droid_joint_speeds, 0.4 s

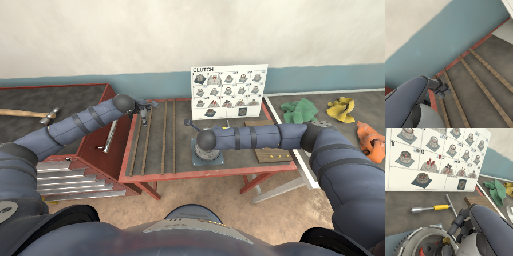R joints 66 22 -101 109 27 -101 130, 474 -61 893, 11 6 -99, 80 -59 6, 10, tips 18 29 106, 18 64 108, 6 43 73, -10 41 63, -22 40 57. L joints 45 54 -59 106 33 -68 60, 560 277 928, 0 0 -100, -99 -15 0, 84, tips 15 3 125, 24 -97 126, 6 -97 125, -10 -40 66, -22 -39 60. Torso joints 774. Base. Camera 123 6 1475, 58 5 -82, 8 -100 0

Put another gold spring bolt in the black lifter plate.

[0.12, 0.17, -0.01, 0.21, 0.07, -0.02, -0.05, 0.90, 0.000, 0.000, 0.000, 0.000, 0.000, 0.000, 0.000, 0.000, 0.003, 0.000, 0.000, 0.003, 0.000, 0.000, 0.000, 0.00, 0.00, 0.00, 0.00, 0.00, -0.01, 0.00, 0.13, 0.000, 0.000, 0.000, 0.000, 0.000, 0.000, 0.000, 0.000, 0.000, 0.000, 0.000, 0.000, 0.000, 0.000, 0.000, 0.000, 0.000, 0.000, 0.000]
